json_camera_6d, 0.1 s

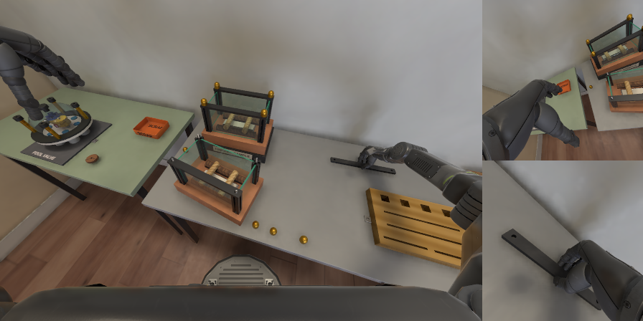R 576 15 793, 0 62 78, 16 -77 61, 21, tips 15 27 125, 21 63 126, 4 62 125, -13 60 121, -27 58 110. L -358 -128 326, 0 62 78, 0 78 -62, 96, tips 15 12 123, 21 -106 124, 4 -106 125, -13 -107 122, -28 -104 102. Base. Head 0 51. Camera 649, 0 -62 -79
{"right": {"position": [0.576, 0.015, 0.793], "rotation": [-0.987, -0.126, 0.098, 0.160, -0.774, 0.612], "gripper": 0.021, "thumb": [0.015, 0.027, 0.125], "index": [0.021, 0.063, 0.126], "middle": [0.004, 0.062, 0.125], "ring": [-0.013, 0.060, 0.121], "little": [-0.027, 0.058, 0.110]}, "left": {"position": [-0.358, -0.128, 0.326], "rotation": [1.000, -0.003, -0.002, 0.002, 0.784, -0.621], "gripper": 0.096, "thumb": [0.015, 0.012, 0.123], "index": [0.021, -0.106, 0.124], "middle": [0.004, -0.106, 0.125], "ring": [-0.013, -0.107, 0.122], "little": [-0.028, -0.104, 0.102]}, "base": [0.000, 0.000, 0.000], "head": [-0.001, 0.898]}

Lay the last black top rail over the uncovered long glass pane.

{"right": {"position": [0.561, -0.005, 0.770], "rotation": [-0.983, -0.142, 0.120, 0.186, -0.771, 0.609], "gripper": 0.006, "thumb": [0.017, 0.046, 0.119], "index": [0.020, 0.052, 0.123], "middle": [0.004, 0.059, 0.124], "ring": [-0.012, 0.058, 0.121], "little": [-0.027, 0.058, 0.110]}, "left": {"position": [-0.357, -0.128, 0.326], "rotation": [1.000, -0.004, -0.003, 0.002, 0.784, -0.621], "gripper": 0.096, "thumb": [0.015, 0.012, 0.123], "index": [0.021, -0.106, 0.124], "middle": [0.004, -0.106, 0.125], "ring": [-0.013, -0.107, 0.122], "little": [-0.028, -0.104, 0.102]}, "base": [0.000, 0.000, 0.000], "head": [0.000, 0.897]}
